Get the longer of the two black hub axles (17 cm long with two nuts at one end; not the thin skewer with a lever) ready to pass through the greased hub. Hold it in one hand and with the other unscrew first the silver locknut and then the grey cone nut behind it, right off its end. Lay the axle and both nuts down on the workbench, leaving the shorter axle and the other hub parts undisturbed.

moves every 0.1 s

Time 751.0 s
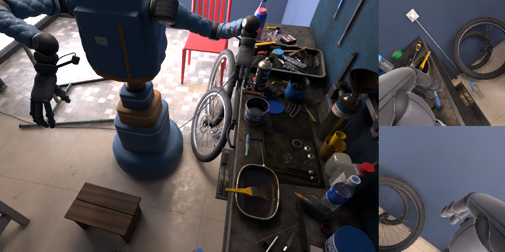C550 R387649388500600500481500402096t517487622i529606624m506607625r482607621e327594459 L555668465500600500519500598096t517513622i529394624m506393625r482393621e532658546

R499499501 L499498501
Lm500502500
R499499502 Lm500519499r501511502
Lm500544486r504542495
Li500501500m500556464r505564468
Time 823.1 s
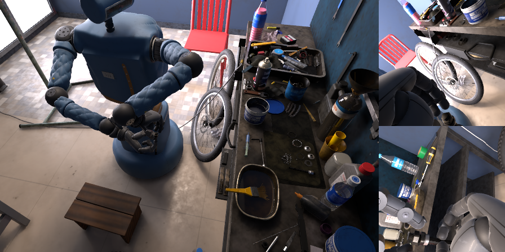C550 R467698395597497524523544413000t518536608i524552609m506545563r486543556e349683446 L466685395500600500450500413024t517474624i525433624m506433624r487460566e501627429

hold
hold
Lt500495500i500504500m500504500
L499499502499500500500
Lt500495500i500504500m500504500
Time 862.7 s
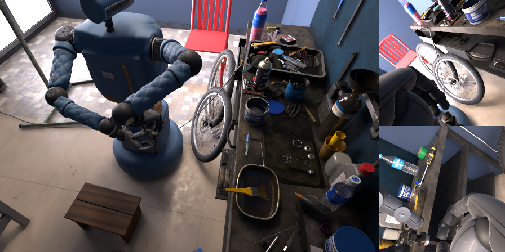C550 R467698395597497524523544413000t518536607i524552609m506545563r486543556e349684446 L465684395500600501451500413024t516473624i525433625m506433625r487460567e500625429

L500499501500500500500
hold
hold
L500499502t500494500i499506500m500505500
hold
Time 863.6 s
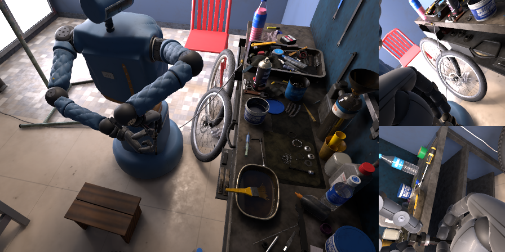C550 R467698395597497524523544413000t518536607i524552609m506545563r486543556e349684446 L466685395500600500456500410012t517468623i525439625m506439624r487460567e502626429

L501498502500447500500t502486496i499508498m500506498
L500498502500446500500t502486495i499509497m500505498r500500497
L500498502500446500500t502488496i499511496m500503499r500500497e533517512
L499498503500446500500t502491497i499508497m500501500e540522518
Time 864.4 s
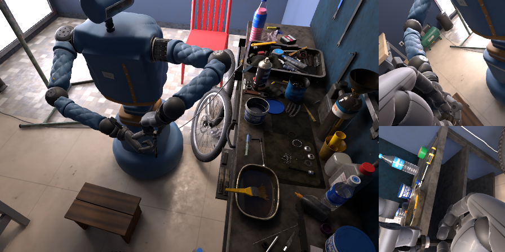C550 R467698396597497524523544413000t517537607i524552609m506545563r486543556e349684446 L466685396501600500596499471008t516466623i525440625m506444623r487460559e531636448

L498498502499452501500t502496499i500504499m500498500r500499498e524505530
L499499502499457500500t502498500i500503499m500498501r500498500
L498498502499459500500t502499500m500498501r500499502
L498498502499462500500i500502499m500498501r500500503
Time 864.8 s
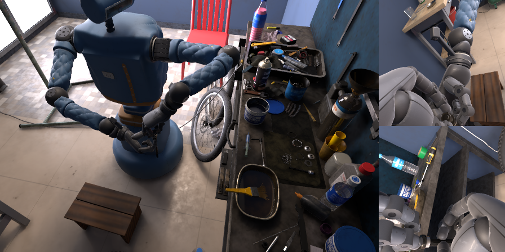C550 R467698396597497524523544413000t517537607i524552609m506545563r486543556e349684446 L466685396500600500592500539010t516467624i525440625m506441624r487458558e540639460

L498498502500464500500r500501504e507507509
L498499502500464500500t501498499
L499499502500463500500r500501503e500505498
L499498502499463499500t501497499
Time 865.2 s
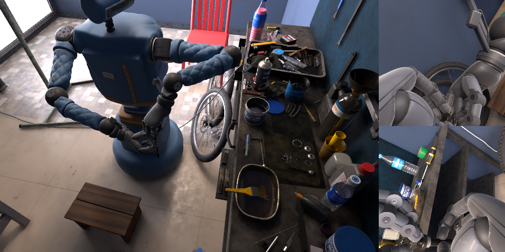C550 R467698396597497524523544413000t516537607i524552609m506545563r486543556e349684446 L466685396500600500557500582011t517468624i525440625m506440624r487459563e542641463

L498498501500461499500t501494498i500503499m500501499r500500501e491497484
L498498501500459499500t501492498i500505499m500503499r500499498
L498499501500457499500t501491498r500500497
L498498500499453499500t502491498i499506498m500503499r500500497
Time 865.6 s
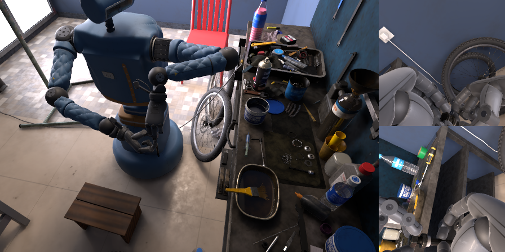C550 R467698395597497524523544413000t517537607i524552609m506545563r486543556e349684446 L465685396499600501499499600009t516466623i525439625m506442623r487459562e537638455

L498498500499449499500t502493498m500501499r500500497e463473465
L499498500500447499500t502494499i500505499
L500498500500446499500t502496499m500499500r500499498e454479467
L499499501500446499500e453477473
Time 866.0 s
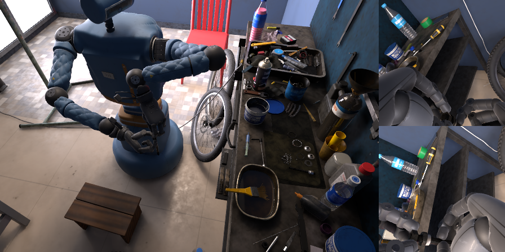C550 R467698395597497524523544413000t517537607i524552609m506545563r486543556e349684446 L465685395499600500428499569008t516466623i525439625m506443623r487459559e520627441

L499498501501446499500t501497500i500504499m500499501e453474480
L499498501501446499500t501498500m500499501r500500501e455476485
L500498501500448499500t501499500i500503499m500499501r500500502e460483488
L500498501500466499500r500500503
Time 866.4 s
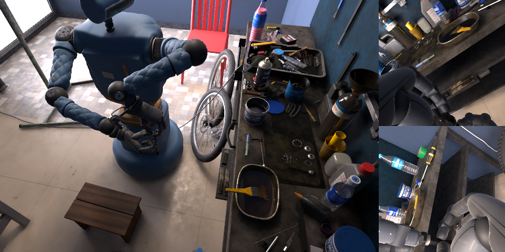C550 R467698396597497524523544413000t517537607i524552609m506545563r486543556e349684446 L465685395499600500400499504010t516466624i525439625m506441624r487458559e503617435

L499498501500488499500m500499500r500501503
Lt501499499r500501503
Li500502499m500499500
Lt500499500
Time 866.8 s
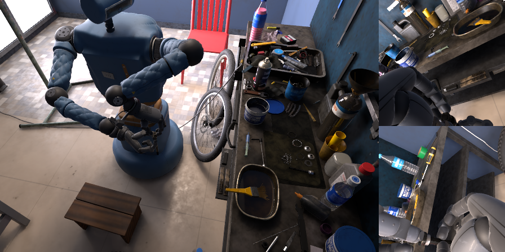C550 R467698396597497524523544413000t517536607i524552609m506545563r486543556e349684446 L465684395500600500401500484011t517467623i525439625m506440624r487459563e501617434

Lt500499500i500501500
Lt500500501i500499500r500500499
Lt500501500i500499500m500499500
L499498501500503500500t500502500i500498500m500498500
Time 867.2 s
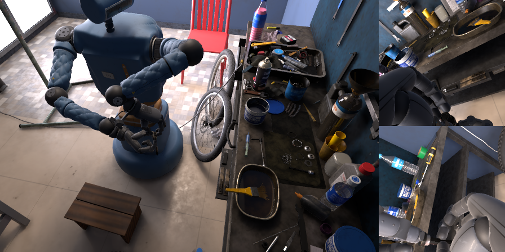C550 R467698395597497524523544413000t517536607i524552609m506545563r486543556e349684446 L465684395500600500401500485013t516468624i525438625m506440624r487459562e501617434

L499498502500521500500t500503500i500498500m500497500
L499499502500542500500t500506500i501494500m500494500
L499499502500552500500r500500502e528501515
L499498502500554500500r500500503
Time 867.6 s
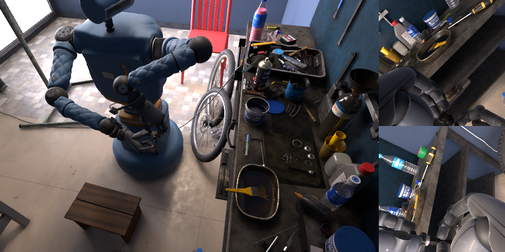C550 R467698396597497524523544413000t517536607i524552609m506545563r486543556e349684446 L465685395500600500407500537022t516473624i525433625m506435624r487459562e509617438

L499498503500554500500i500499500r500500504
L499498503500553501500i500501500
L500498502500553500500
L500498502500552500500
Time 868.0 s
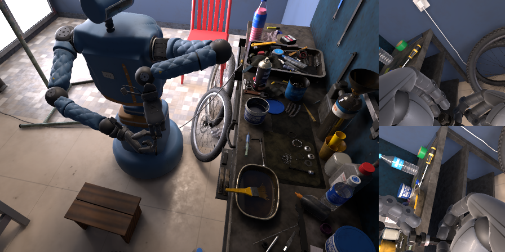C550 R467698395597497524523544413000t517536607i524552609m506545563r486543556e349684446 L465684396500600500464500593024t516474624i525433625m506433624r487459566e529626450

L500499502500548500500
L500499502500545500500
L500499501500543500500
L500498501500540500500
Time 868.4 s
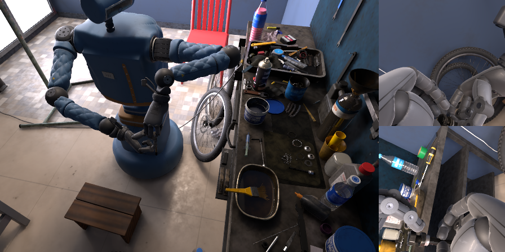C550 R467698396597497524523544413000t517536607i524552609m506545563r486543556e349684446 L465684396500600500540500592024t516474624i525433625m506433624r487459566e540639460

L500498501500538500500
L500498501499538500500
L500499501499538500500
L501499501500538500500e495505488
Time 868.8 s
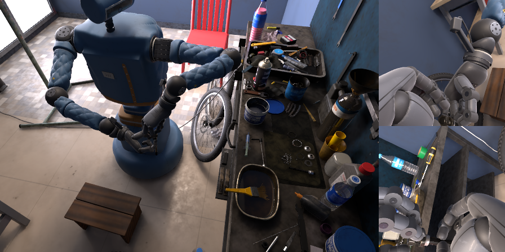C550 R467698396597497524523544413000t517536607i524552609m506545563r486543556e349684446 L466684396500600500579500561024t516474624i525433625m506433624r487459566e542643462

L500499501500540500500
L500499502500542500500
L499498502499545500500
L499498501499549499500
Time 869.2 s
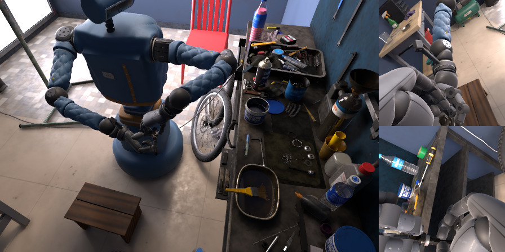C550 R467698395597497524523544413000t517536607i524552609m506545563r486543556e349684446 L466684396500600500600500492024t516474624i525433625m506433624r487459566e537643453

L500499500500552499500
L500499500500554500500e463495462
L499499501500555500500
L499498501499555499500
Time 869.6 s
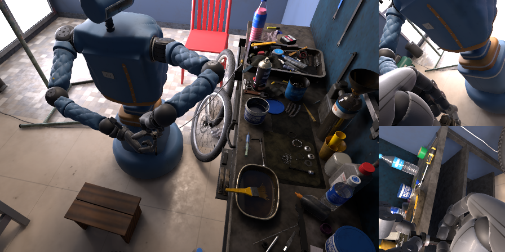C550 R467698395597497524523544413000t517536607i524552609m506545563r486543556e349684446 L466684395499600500570501428024t516474624i525433625m506433624r487459566e522642437

L499499501499553499500e461497472
L499498501499548499500e466490480
L500498501499544499500e470477488
L499498501499545499500e468466495
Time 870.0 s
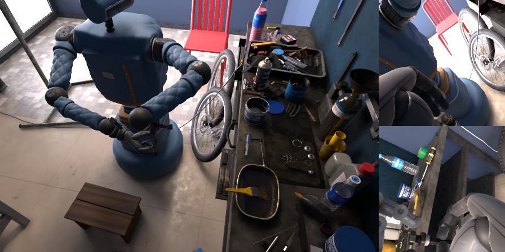C550 R467698395597497524523544413000t517536607i524552609m506545563r486543556e349684446 L466685395499600500494500400024t516474624i525433625m506433624r487459566e509636429

L499498501499550499500e469465497
L499498501500541499500e478477499
L500498501500519499500
hold
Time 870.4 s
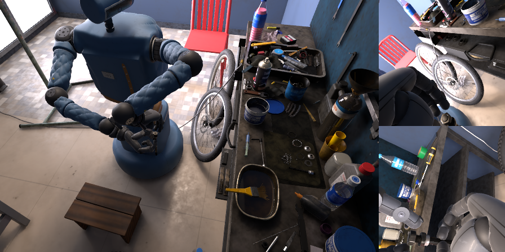C550 R467698395597497524523544413000t517536607i524552609m506545563r486543556e349684446 L466684395500600500450500413024t516474624i525433625m506433624r487459566e501626429

hold
L498499502500500500500
Lt501494500i499507500m500504501
hold
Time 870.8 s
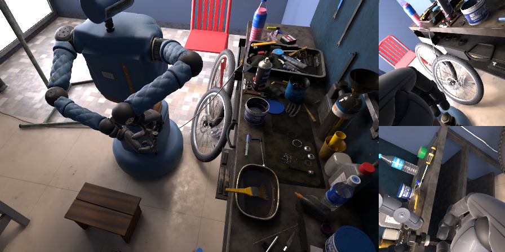C550 R467698395597497524523544413000t517536607i524552609m506545563r486543556e349684446 L466684395500600500450500414020t517472624i525436625m506435625r487459566e501626429

Lm500504500
L499499501i500503499
L499499501499487500500t500492498i500506498m500504498r500500499
L499498502499465500500t501487496i499508497m500506497r500500497e506504501
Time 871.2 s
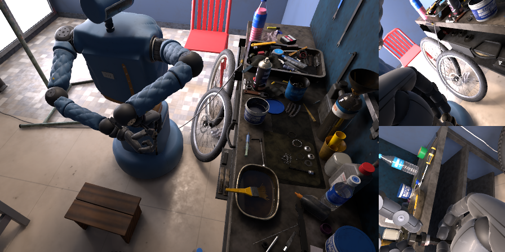C550 R467698395597497524523544413000t517536607i524552609m506545563r486543556e349684446 L466685395500600499464499407011t517467623i525440625m506439624r487459566e501626429

L500498502500451501500t501487496m500506498
L500498502500447501500t502489497i499508498r500500497
L500498502500446500500t502491497r500500497
L500498502500446500500t503492498e535515516
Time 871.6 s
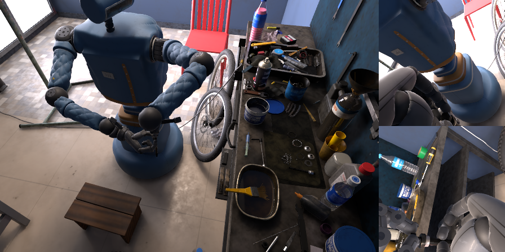C550 R467698395597497524523544413000t517536607i524552609m506545563r486543556e349684446 L466684395500600499543499410007t516466623i525440625m506443622r487459562e511629433

L499498503500446501500t503493498i499506498m500499500r500500497e540519521
L500498503500446501500t503495499m500498501r500500497
L500498503500446500500t502497499i500504498
L499498503500446500500i500504499m500498501r500499498
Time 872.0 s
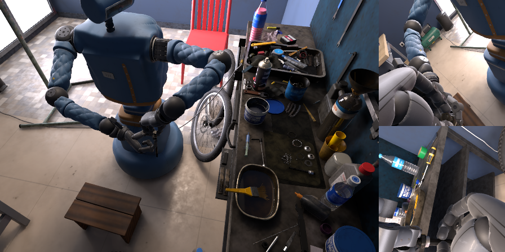C550 R467698396597497524523544413000t517537607i524552609m506545563r486543556e349684446 L466684396500600500596500471010t517467623i525441625m506442623r487459559e529636446

L498498502500449500500t501497499r500499500e527505532
L498498502500454500500t501495499
L498498502500458500500
L499499502500461500500t502494499i500504499m500501500
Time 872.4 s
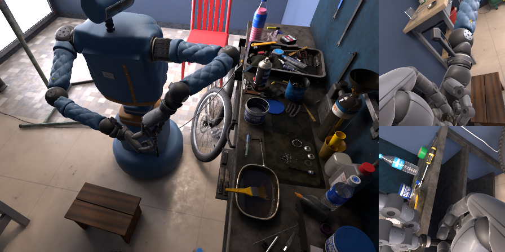C550 R467698396597497524523544413000t517537607i524552609m506545563r486543556e349684446 L466684396500600500592500539010t516468623i525441625m506441623r487458559e539638459

L499499502500463500500
L498498502500464500500t502495499e505507506
L498498502500463499500t502496499m500499500r500500501
L499499501500463499500t501497499i500503499r500500502e498501495
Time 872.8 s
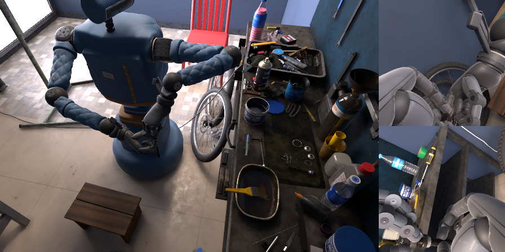C550 R467698396597497524523544413000t516537607i524552609m506545563r486543556e348684446 L465684396499600501563500578010t517467624i525440625m506442623r487458559e542641463

L499498501499463499500t501498500m500498501e494499489
L499499501500460499500r500501503
L498499501500457499500
L498499501500455499500
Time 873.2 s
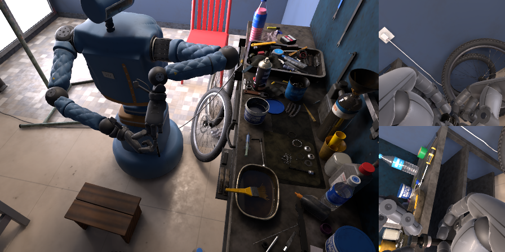C550 R467698396597497524523544413000t516537607i524552609m506545563r486543556e349684446 L465684396499600500498500600011t517468624i525441625m506440624r487459562e538638457

L499499500500451499500
L499498500500448499500t501498499r500500501
L499498500501447498500i500502499
L499499501501446498500r500500502e452477469
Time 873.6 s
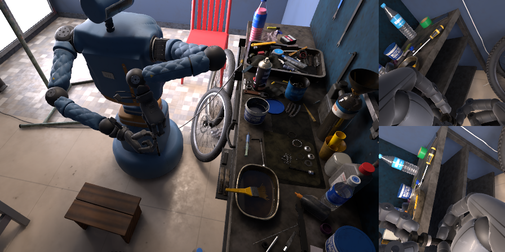C550 R467698395597496524523544413000t517537607i524552609m506545563r486543556e349684446 L465684395498600500428498569012t517468624i525441625m506440624r487459563e523629442

L499499501500445498500e453473477
L500497501500445498500t501495499i500503499m500501499e456476483
L500497501501446499500t502493498i500505499m500502499r500500498e458480487
L500498500501456499500t502492498r500500497
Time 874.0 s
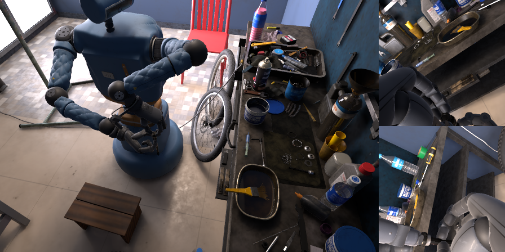C550 R467698396597496524523544413000t517537607i524552609m506545563r486543556e349684446 L465684395499600500400499504010t517467623i525440625m506441624r487459564e505618435

L499498500500478499500e484497494
L500498502500494499500t501495499i499507498r500500497
Lt501496499i499506498r500500497
L499498501t501497499
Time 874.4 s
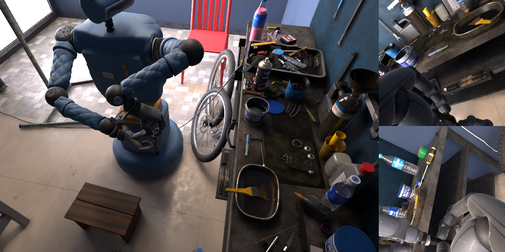C550 R467698396597497524523544413000t517536607i524552609m506545563r486543556e349684446 L465684395500600500401500483009t517466623i525440625m506442623r487459560e501617434

Lt501498499i500503499r500500499
Lt500499500i500500501r500500502
Lt501500500i500499500m500499500
Lt500501500i500498500m500498500
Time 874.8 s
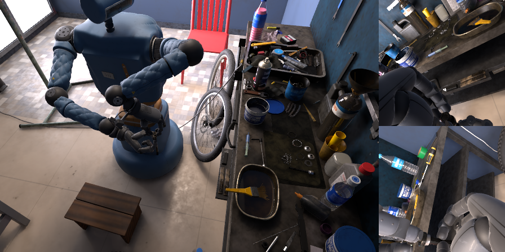C550 R467698395597497524523544413000t517536607i524552609m506545563r486543556e349684446 L465684395500600500401500484011t517467623i525438626m506441623r487459561e501617434

L499498502500511499500t500502500i500498499m500497500
L499499502500532499500t500503500i500497500m500496500
L499499502500548500500t500505500i501494499m500494500r500500502e524499513
L499498502500554500500m500495501r500500504
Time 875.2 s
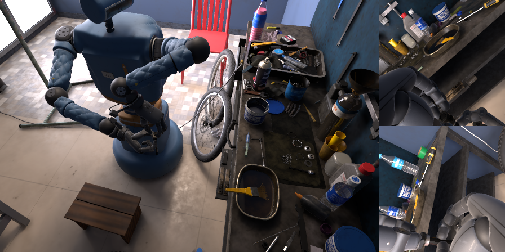C550 R467698395597497524523544413000t517536607i524552609m506545563r486543556e349684446 L465684395500600500404500526017t517470623i525435625m506437623r487459562e507617437

L499498502500554500500t500503500i500497499m500496501
L499499502500554500500t500502500i500500501r500500503
L499498502500554500500i500501500r500500502
L500498502500552500500
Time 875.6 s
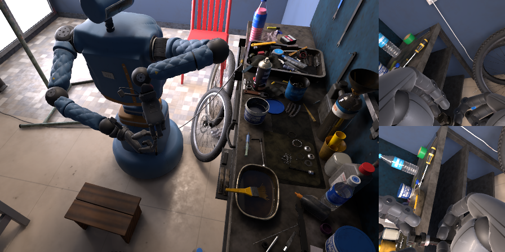C550 R467698395597497524523544413000t517536607i524552609m506545563r486543556e349684446 L465684395500600500455500589024t517473623i525432625m506433624r487459566e526624448

L500498502500550500500
L500498502500547500500
L500499502500544500500
L500499502500541500500
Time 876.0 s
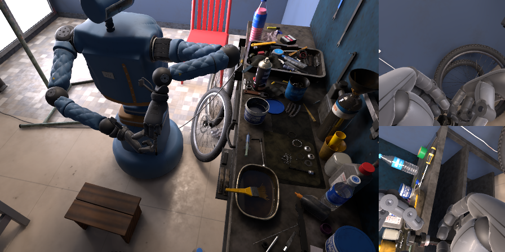C550 R467698396597497524523544413000t517536607i524552609m506545563r486543556e349684446 L465684396500600500525500597024t517473623i525433624m506433624r487459566e540638459

L500499501500539500500
L500498501500538500500
L500498501500538500500
L500498501500538499500
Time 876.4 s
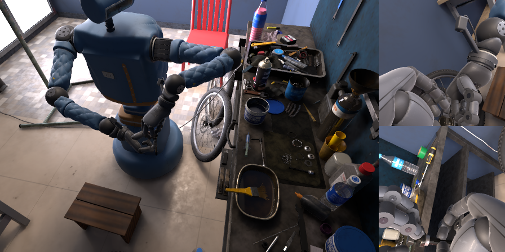C550 R467698396597497524523544413000t517536607i524552609m506545563r486543556e349684446 L465684396500600500575500567024t517473623i525433624m506433624r487459566e542643462

L500499501500539499500e493506483
L500499502500542500500
L501500502500543500500
L500498501500546500500
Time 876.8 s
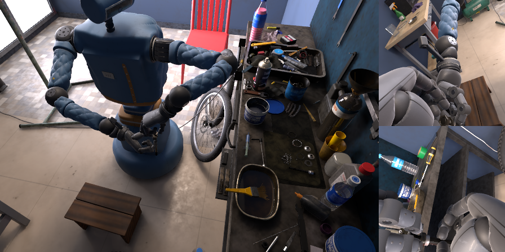C550 R467698395597497524523544413000t517536607i524552609m506545563r486543556e349684446 L466684396500600500600500502024t517473623i525433624m506433624r487459566e538644454

L499498501500551500500e471493464
L499498500500554500500
L500498500499555499500
L499499501499555499500e460495467
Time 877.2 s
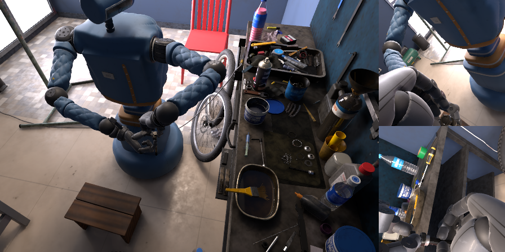C550 R467698395597497524523544413000t517536607i524552609m506545563r486543556e349683446 L466684395500600500569500428024t517473623i525433624m506433624r487459566e524642439

L499499501500554499500
L499498501500551499500e463496476
L499499501500546499500e468487484
L500498501499543499500e470470491
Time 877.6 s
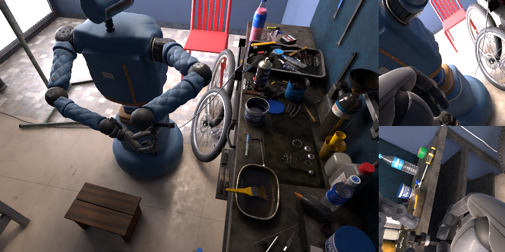C550 R467699395597497524523544413000t517536607i524552609m506545563r486543556e349683446 L466684395499600501510501401024t517473623i525433624m506433624r487459566e510638429

L500498501499547499500e469463497
L499498501499548499500e473469499
L499499500500531499500e482483499
hold
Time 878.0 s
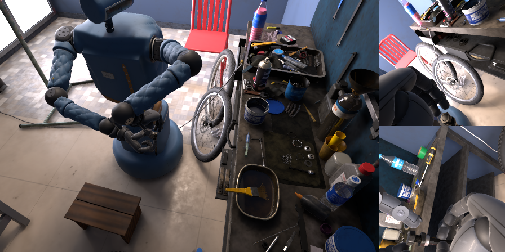C550 R467698395597497524523544413000t517536607i524552609m506545563r486543556e349683446 L466684395501600500450500414024t517473623i525433624m506433624r487459566e500625429

hold
hold
L498498503500500501500t500498500i500502500m500502500
Lt500496500i500504500m500505500
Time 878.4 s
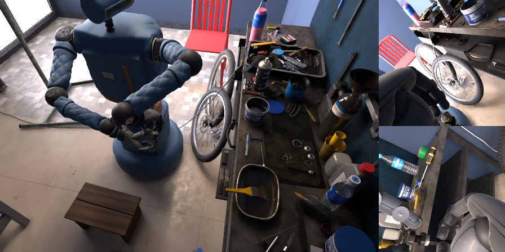C550 R467698395597497524523544413000t517536607i524552609m506545563r486543556e349683446 L466684395500600500450500414022t517473623i525433624m506434624r487459566e500625429

hold
L500499502500495500500t500497500i500504500m500505500
L500499502500476500500t500497500i500504500
L500498502500456500500t500497500e510506502
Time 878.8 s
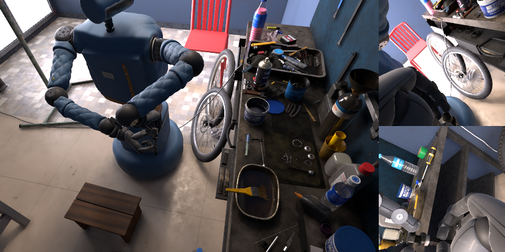C550 R467698395597497524523544413000t517536607i524552609m506545563r486543556e349683446 L466684395500600500464500407014t517469623i525438625m506439624r487459566e502626430

L500498502500448500500t500499500i500501500
L500498502500446500500t501492497i500504498m500504498r500500499
L500499502500446500500t502484495i499507498m500508497r500500497e535519513
L500498503500446500500t502484494i499508497
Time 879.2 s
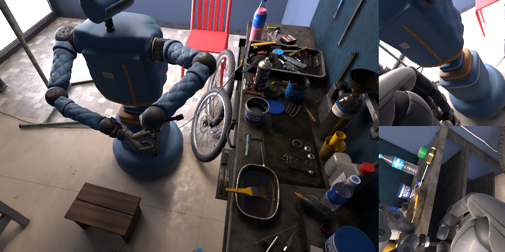C550 R467698396597497524523544413000t517536607i524552609m506545563r486543556e349683446 L466684395500600500543500410008t517466622i525439624m506443623r487459565e514630434

L500498503500446500500t502486496m500505498r500500497e540516525
L499497503500446501500i499511496r500500497
L499497502499446501500t503490497i499510497m500501500
L498497502499447500500t503491497i499508498m500499501r500500497e531504535
